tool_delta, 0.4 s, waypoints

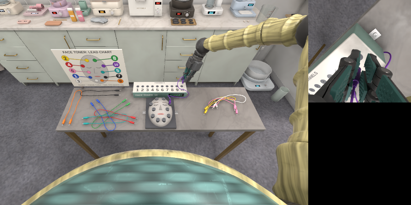R 214 686 711, -29 94 -17, 50 -1 -86, 11. Base. Camera 808, 0 80 60, 100 0 0

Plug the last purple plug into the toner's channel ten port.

R506499521501500500495 B500500500
